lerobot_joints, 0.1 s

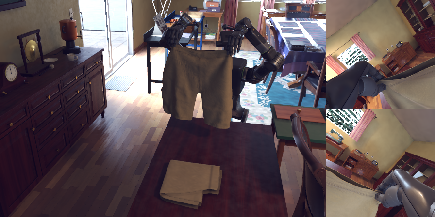R joints 151 32 -90 77 -101 79 -134, 565 -168 564, 50 0 -87, 87 0 50, 0, tips 15 37 125, 21 50 126, 3 48 125, -13 47 122, -28 49 109. L joints 138 30 -68 77 65 -90 42, 567 169 563, 50 0 -87, -87 0 -50, 0, tips 16 -40 125, 22 -53 126, 6 -50 127, -12 -47 122, -28 -49 110. Torso joints 185. Base. Camera 2201 603 1026, -80 -41 -44, -46 89 0
{"right_j1.pos": 150.9, "right_j2.pos": 32.4, "right_j3.pos": -90.4, "right_j4.pos": 76.8, "right_j5.pos": -100.9, "right_j6.pos": 78.9, "right_j7.pos": -134.4, "right_grip.pos": 0, "right_thumb_x.pos": 15.3, "right_thumb_y.pos": 37.3, "right_thumb_z.pos": 124.8, "right_index_x.pos": 21.4, "right_index_y.pos": 50.2, "right_index_z.pos": 125.6, "right_middle_x.pos": 3.2, "right_middle_y.pos": 48.0, "right_middle_z.pos": 125.5, "right_ring_x.pos": -12.7, "right_ring_y.pos": 47.0, "right_ring_z.pos": 121.8, "right_little_x.pos": -27.9, "right_little_y.pos": 49.4, "right_little_z.pos": 109.4, "left_j1.pos": 137.7, "left_j2.pos": 29.9, "left_j3.pos": -68.2, "left_j4.pos": 76.6, "left_j5.pos": 64.8, "left_j6.pos": -90.4, "left_j7.pos": 41.9, "left_grip.pos": 0, "left_thumb_x.pos": 16.0, "left_thumb_y.pos": -40.1, "left_thumb_z.pos": 125.3, "left_index_x.pos": 22.2, "left_index_y.pos": -53.2, "left_index_z.pos": 126.4, "left_middle_x.pos": 6.4, "left_middle_y.pos": -50.4, "left_middle_z.pos": 127.4, "left_ring_x.pos": -12.3, "left_ring_y.pos": -47.0, "left_ring_z.pos": 122.0, "left_little_x.pos": -27.8, "left_little_y.pos": -48.8, "left_little_z.pos": 109.7, "t1.pos": 184.8, "forward.pos": 0.0, "left.pos": 0.0, "turn_left.pos": 0.0}

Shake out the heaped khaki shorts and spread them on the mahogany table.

{"right_j1.pos": 150.7, "right_j2.pos": 32.2, "right_j3.pos": -90.5, "right_j4.pos": 76.5, "right_j5.pos": -100.9, "right_j6.pos": 78.8, "right_j7.pos": -134.6, "right_grip.pos": 0, "right_thumb_x.pos": 20.0, "right_thumb_y.pos": 73.0, "right_thumb_z.pos": 106.6, "right_index_x.pos": 18.6, "right_index_y.pos": 28.8, "right_index_z.pos": 115.1, "right_middle_x.pos": 5.0, "right_middle_y.pos": 37.8, "right_middle_z.pos": 119.4, "right_ring_x.pos": -12.7, "right_ring_y.pos": 47.0, "right_ring_z.pos": 121.8, "right_little_x.pos": -27.9, "right_little_y.pos": 49.4, "right_little_z.pos": 109.4, "left_j1.pos": 137.6, "left_j2.pos": 29.8, "left_j3.pos": -68.2, "left_j4.pos": 76.4, "left_j5.pos": 64.7, "left_j6.pos": -90.3, "left_j7.pos": 41.8, "left_grip.pos": 0, "left_thumb_x.pos": 19.8, "left_thumb_y.pos": -76.5, "left_thumb_z.pos": 106.7, "left_index_x.pos": 19.1, "left_index_y.pos": -32.4, "left_index_z.pos": 117.2, "left_middle_x.pos": 4.8, "left_middle_y.pos": -36.7, "left_middle_z.pos": 119.9, "left_ring_x.pos": -12.3, "left_ring_y.pos": -47.4, "left_ring_z.pos": 122.0, "left_little_x.pos": -27.7, "left_little_y.pos": -48.8, "left_little_z.pos": 109.7, "t1.pos": 184.8, "forward.pos": 13.7, "left.pos": -14.0, "turn_left.pos": 4.4}
